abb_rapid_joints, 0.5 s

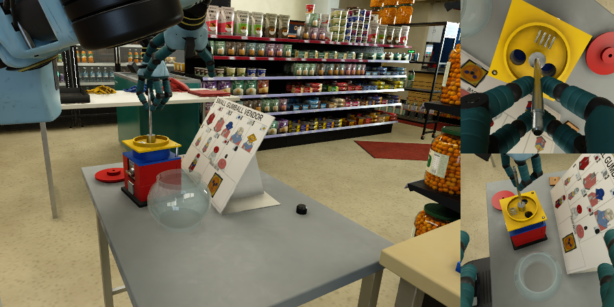R joints 113 78 -94 135 -55 54 -114, 364 -98 396, 16 73 -66, 98 -21 0, 112, tips 19 -70 129, 19 69 130, -19 69 130, -19 -70 129. L joints 106 49 -99 124 -80 87 -166, 380 143 269, 0 0 -100, -51 86 0, 1, tips 19 9 130, 19 -9 130, -19 -5 130, -19 5 130. Torso joints 702. Base. Camera 81 -807 432, 49 82 -30, 87 -50 3
T_ROB_R: MoveAbsJ [113.4,78.5,-93.7,135.4,-55.3,54.4,-113.7], vmax, fine, tool0;
T_ROB_R: g_MoveTo 111.7;
T_ROB_R: Set_thumb [18.8,-69.5,128.8];
T_ROB_R: Set_index [18.6,69.2,129.6];
T_ROB_R: Set_middle [-18.6,69.4,129.5];
T_ROB_R: Set_ring [-18.6,-69.9,129.2];
T_ROB_L: MoveAbsJ [106.2,49.3,-99.2,123.7,-79.6,86.9,-166.1], vmax, fine, tool0;
T_ROB_L: g_MoveTo 1.4;
T_ROB_L: Set_thumb [18.6,8.8,130.3];
T_ROB_L: Set_index [18.6,-8.8,130.2];
T_ROB_L: Set_middle [-18.6,-5.5,129.7];
T_ROB_L: Set_ring [-18.6,4.5,130.0];
Set_torso [702.3];
Set_base [0.0,0.0,0.0];

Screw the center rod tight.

T_ROB_R: MoveAbsJ [113.3,78.4,-93.8,135.4,-55.3,54.3,-113.7], vmax, fine, tool0;
T_ROB_R: Set_index [18.6,69.2,129.7];
T_ROB_L: MoveAbsJ [109.4,52.4,-102.1,128.0,-78.6,85.5,-103.7], vmax, fine, tool0;
T_ROB_L: g_MoveTo 16.0;
T_ROB_L: Set_thumb [18.6,17.0,130.8];
T_ROB_L: Set_index [18.6,-17.0,130.7];
T_ROB_L: Set_middle [-18.6,-14.7,130.3];
T_ROB_L: Set_ring [-18.6,14.8,130.7];
